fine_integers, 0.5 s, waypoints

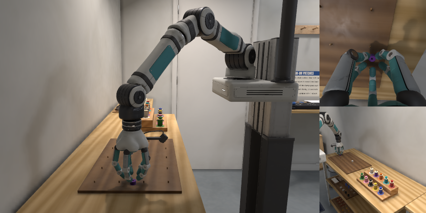R 533 460 45, 0 0 -100, 78 63 0, 33, tips 0 -24 147, 23 -7 146, 14 20 147, -15 20 146, -23 -7 147. Base. Camera 455 1190 396, -1 -98 -18, -100 1 1
53329,46033,4521,-13524,-28354,71,3280,0,-2414,14677,2283,-724,14626,1438,1973,14692,-1468,1982,14626,-2321,-736,14666,0,0,0

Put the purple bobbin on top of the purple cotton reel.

53322,45813,4499,-13521,-28355,37,3291,0,-2360,14678,2295,-727,14622,1429,1955,14692,-1476,1990,14623,-2321,-733,14666,-2,18,2
